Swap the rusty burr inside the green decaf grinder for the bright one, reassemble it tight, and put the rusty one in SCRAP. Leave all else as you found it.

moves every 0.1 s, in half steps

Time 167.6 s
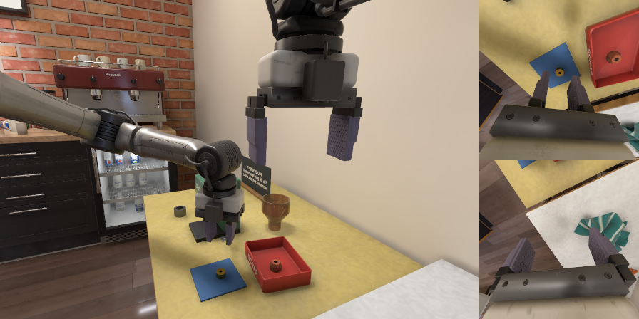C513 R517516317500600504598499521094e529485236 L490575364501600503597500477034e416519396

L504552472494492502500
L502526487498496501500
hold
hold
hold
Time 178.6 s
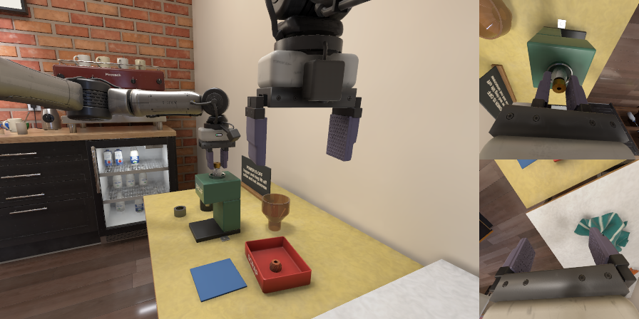C513 R517516317500600504598499521094e529485236 L483544412500600500410500456028e402499404

L500500500500388500500
L500500500500388500500
L500500500500388500500
L500500500500388500500e498496501
L500500500499388498500
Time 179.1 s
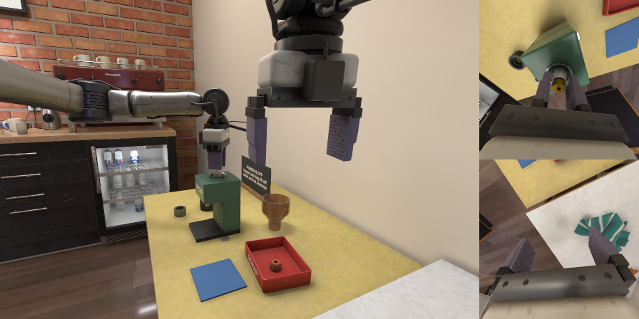C513 R517516317500600504598499521094e529485236 L483544412500600500493500400028e402499404

L500498500501388497500
L500500500500390500500
L500500500500388500500
L500500500500388500500
L500500500500388500500
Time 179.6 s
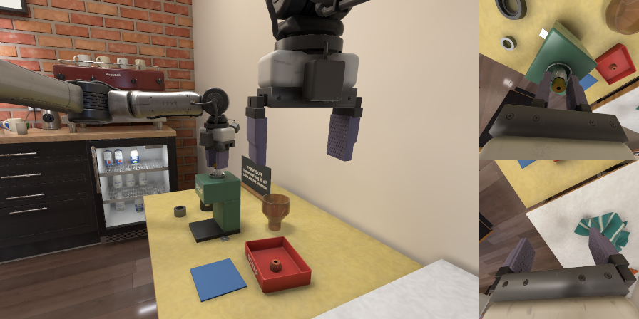C513 R517516317500600504598499521094e529485236 L483544412500600500583500444028e402500404

L500502500500388500500
L500500500500388500500
L500500500500388500500
L500500500500388500500
L500500500500390500500e500500500
